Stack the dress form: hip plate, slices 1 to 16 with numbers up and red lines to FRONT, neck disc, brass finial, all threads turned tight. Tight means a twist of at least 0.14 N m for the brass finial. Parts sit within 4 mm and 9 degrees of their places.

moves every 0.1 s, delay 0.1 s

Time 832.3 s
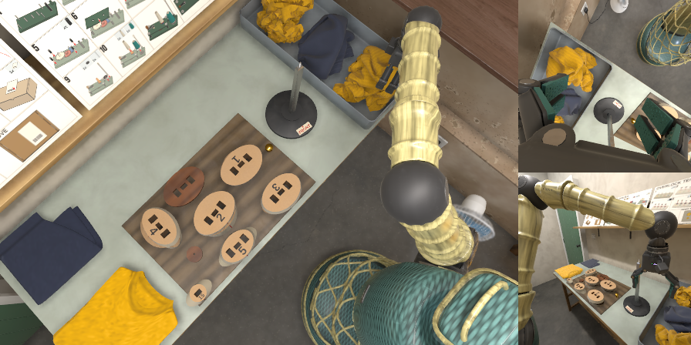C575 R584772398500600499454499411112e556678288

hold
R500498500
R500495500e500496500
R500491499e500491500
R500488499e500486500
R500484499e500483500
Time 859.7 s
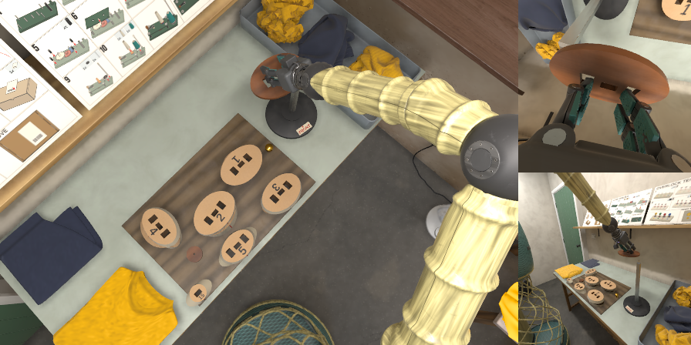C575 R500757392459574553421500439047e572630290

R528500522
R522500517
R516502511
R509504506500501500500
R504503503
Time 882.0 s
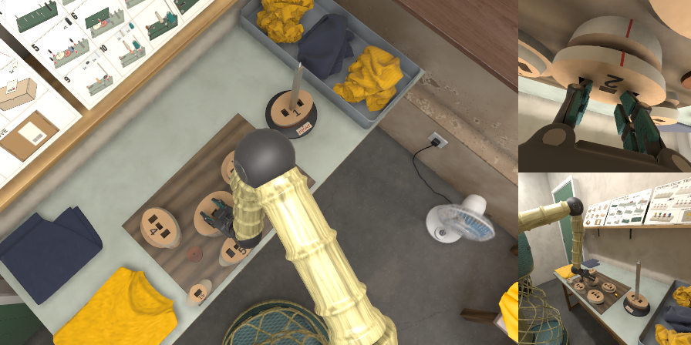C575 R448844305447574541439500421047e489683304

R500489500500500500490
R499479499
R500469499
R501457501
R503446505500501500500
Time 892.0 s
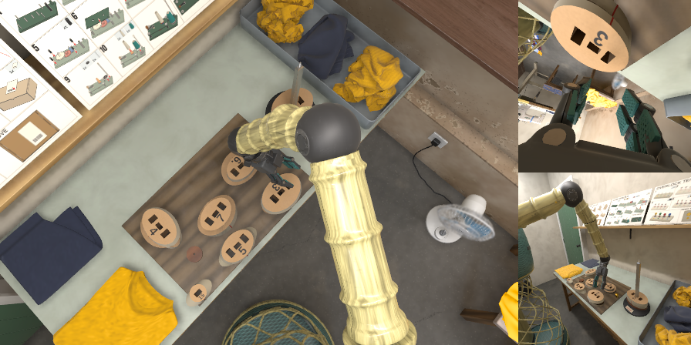C575 R510823331561575474540500592055e518673313

R491515476500525500500e513516509
R492521479500519501500e509518508
R495522487499510501500e505519507
R499518494499504500500e508517507
R500510498500501500500e508511505
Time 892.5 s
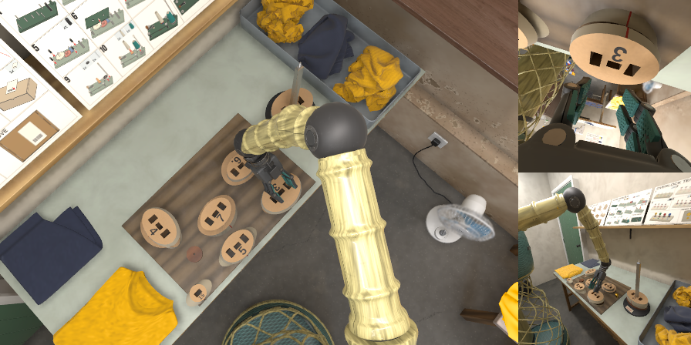C575 R506832321549574455568500574055e523681316

Re504503502
R499500500
hold
hold
R500499500
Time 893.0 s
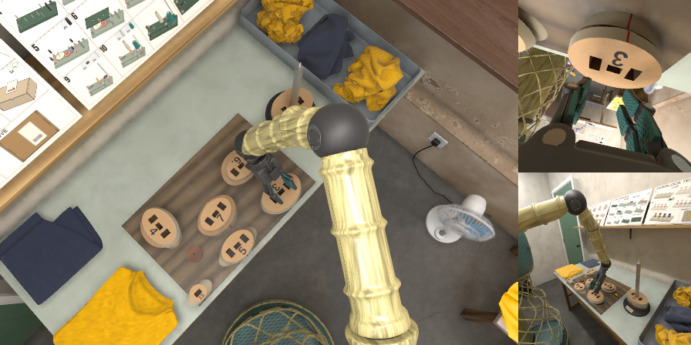C575 R506834321549574454568500573055e524684318

R500499501
R500499501
hold
hold
R501507500
R501514501
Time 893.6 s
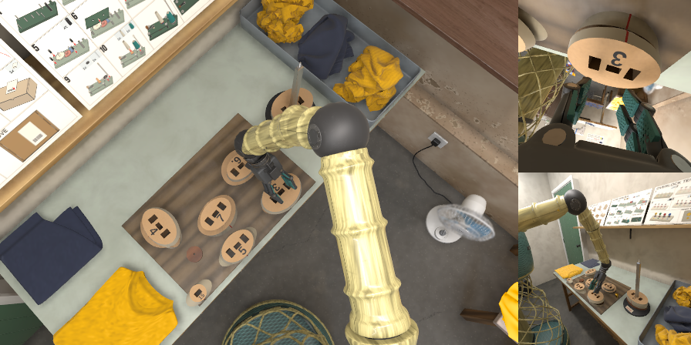C575 R506834322549574454568500573055e524683318

R501518501
R500519501
R500516500
R500511499
R500505499
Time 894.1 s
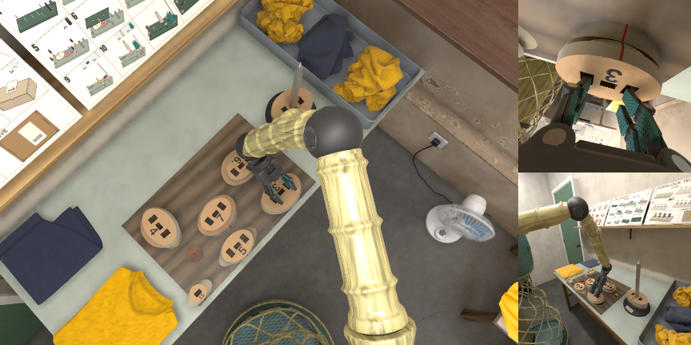C575 R507843322549574454568500573055e523691320

hold
hold
hold
R500500500500500500460
R500500500500500500460
R499500499500500500460
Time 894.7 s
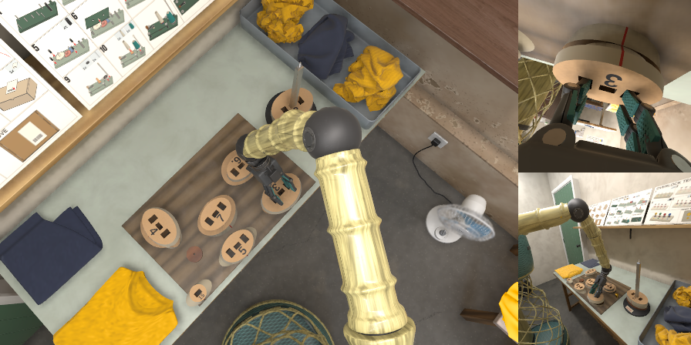C575 R507844322549574454568500573055e523693320

R499500499500500500490
R500496500500500500490
R500490500500500500490
R500480500e501482496
R499470499e502474494
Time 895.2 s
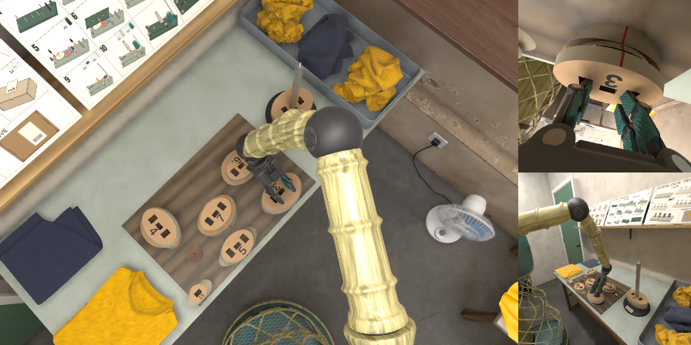C575 R507842322549574454568500573047e524691320

R499460501500496500500e503465491
R501451503500488500500
R501451505500481499500
R501457507500477499500
R502464510500475499500
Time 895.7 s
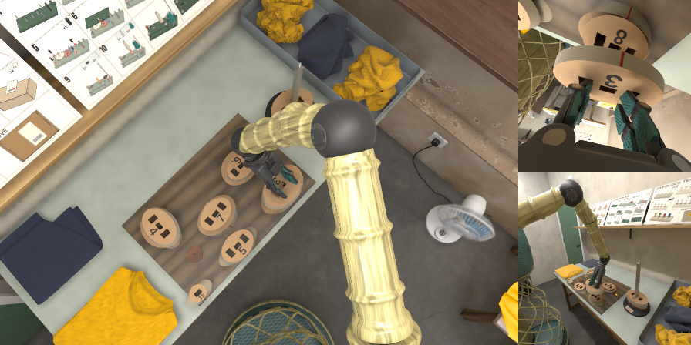C575 R507820323555575463555500583047e524671314

R502468511500473499500e486469482
R501470512500473499500e487469481
R500470514500473499500e491470481
R501471515500474499500e495471481
R502472516500474500500
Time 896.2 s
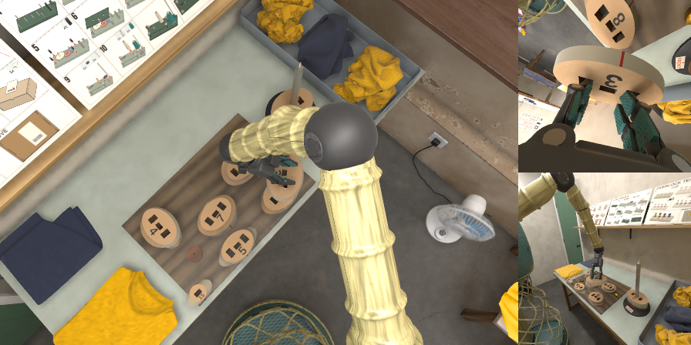C575 R508803330566575494508500600047e519654304

R501473518501473500500
R501473518501473500500
R501472517500474499500
R501472517500474499500
R501473518501474500500
